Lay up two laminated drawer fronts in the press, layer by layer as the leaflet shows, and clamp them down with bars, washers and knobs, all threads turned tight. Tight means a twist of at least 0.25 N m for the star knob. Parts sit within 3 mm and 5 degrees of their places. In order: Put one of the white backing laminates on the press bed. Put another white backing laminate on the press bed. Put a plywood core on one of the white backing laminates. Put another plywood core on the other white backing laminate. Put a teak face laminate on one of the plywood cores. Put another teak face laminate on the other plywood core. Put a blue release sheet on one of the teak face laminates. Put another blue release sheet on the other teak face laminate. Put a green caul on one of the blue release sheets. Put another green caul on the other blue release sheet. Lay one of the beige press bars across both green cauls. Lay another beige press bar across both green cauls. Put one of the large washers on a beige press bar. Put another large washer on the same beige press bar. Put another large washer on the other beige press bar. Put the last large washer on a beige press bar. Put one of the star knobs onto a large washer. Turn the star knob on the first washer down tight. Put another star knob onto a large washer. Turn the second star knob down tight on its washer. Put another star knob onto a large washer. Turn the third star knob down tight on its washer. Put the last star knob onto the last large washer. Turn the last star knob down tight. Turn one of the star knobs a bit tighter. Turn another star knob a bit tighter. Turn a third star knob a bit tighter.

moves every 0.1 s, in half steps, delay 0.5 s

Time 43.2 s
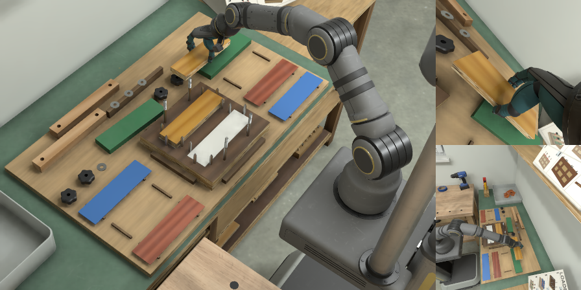C552 R503814578500600500420500560049t514508604i517570605m503571605e572736509

R518410406
R522438386
R525468371
R526486364
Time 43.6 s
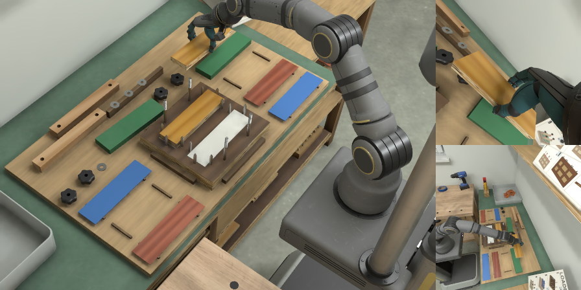C552 R504798575500600500420500560049t513508604i518570605m503571605e575728502

R527498361
R527502361
R527504361
R527506361
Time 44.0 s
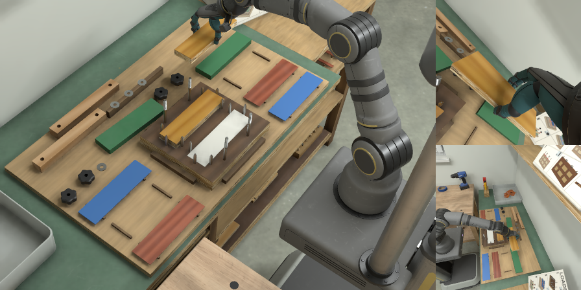C552 R507784557500600501420500560049t512508604i518570605m503571606e582716488

R527510361t502523496
R525520367
R521552389
R515582419
